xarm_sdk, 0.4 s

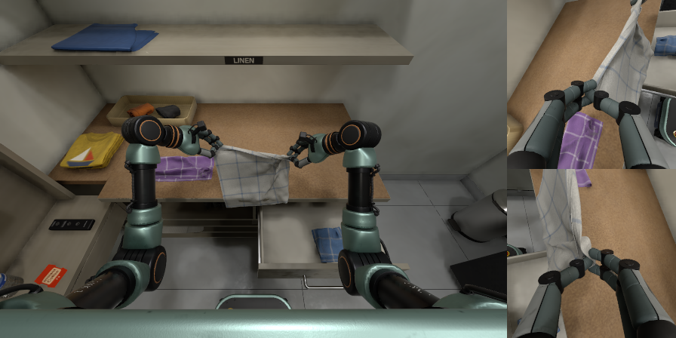R 567 -136 971, 41 50 -76, 91 -23 34, 0, tips 0 -7 145, 12 4 147, -12 1 145. L 581 121 1006, 46 -58 -67, -89 -30 -35, 0, tips 0 -1 142, 12 -1 145, -12 -2 144. Base. Head 0 52. Camera 129 0 1460, 62 0 -79, 0 -100 0
right.set_servo_cartesian([567.4, -135.6, 971.3, 155.9, -33.1, 89.7])
right.set_gripper_position(0)
right.move_thumb(0.0, -6.8, 144.9)
right.move_index(11.5, 3.8, 146.9)
right.move_middle(-11.5, 1.3, 145.5)
left.set_servo_cartesian([581.4, 121.2, 1005.8, -152.3, -40.7, -90.1])
left.set_gripper_position(0)
left.move_thumb(0.0, -1.0, 141.8)
left.move_index(11.5, -0.7, 145.1)
left.move_middle(-11.5, -2.4, 144.3)
base.move(0.0, 0.0, 0.0)
head.move(0.0, 51.9)

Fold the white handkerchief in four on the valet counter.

right.set_servo_cartesian([536.7, -135.8, 984.8, 156.0, -36.5, 89.7])
right.set_gripper_position(4)
right.move_thumb(0.0, 16.0, 131.5)
right.move_index(11.5, -16.7, 135.4)
right.move_middle(-11.5, -14.5, 136.5)
left.set_servo_cartesian([546.7, 121.3, 1019.7, -153.6, -43.0, -90.1])
left.move_thumb(0.0, -17.1, 131.4)
left.move_index(11.5, 15.9, 135.9)
left.move_middle(-11.5, 11.3, 136.1)
head.move(0.0, 51.8)
